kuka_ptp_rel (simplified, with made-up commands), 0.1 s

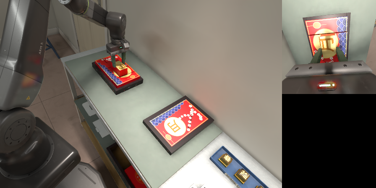R joints -15 50 74 -3 57 125, 624 71 109, -2 -5 -100, -95 32 0, 48. Torso joints 479. Camera 54 -410 668, 60 33 -73, 57 -82 9

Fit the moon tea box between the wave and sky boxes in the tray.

PTP_REL {A1 0.57, A2 0.17, A3 0.27, A4 1.45, A5 -1.05, A6 -1.38}
GRIP(45.0)
